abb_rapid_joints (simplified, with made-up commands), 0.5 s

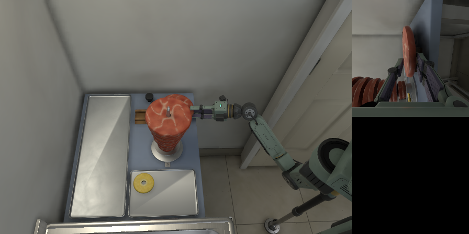R joints 98 21 -82 121 -110 56 51, 764 -33 39, 81 55 -21, -17 -12 -98, 33. Torso joints 608. Base. Camera 388 591 1089, 33 -43 -84, -75 -66 4
MoveAbsJ [98.0,20.6,-82.2,120.7,-110.2,56.3,51.3], v10, fine, tool0;
g_MoveTo 32.5;
Set_torso [608.3];
Set_base [0.0,0.0,0.0];

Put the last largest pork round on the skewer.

MoveAbsJ [96.2,21.0,-81.4,120.2,-110.9,55.3,52.0], v20, fine, tool0;
g_MoveTo 14.5;
Set_base [-0.1,-0.1,0.0];
